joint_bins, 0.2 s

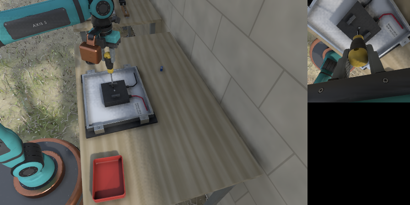R joints 7 -8 94 0 94 134, 559 -66 227, 0 0 -100, 63 -78 0, 31. Camera 293 -721 734, 41 52 -75, 80 -60 3

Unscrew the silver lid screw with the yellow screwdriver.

128 128 128 128 128 128 53
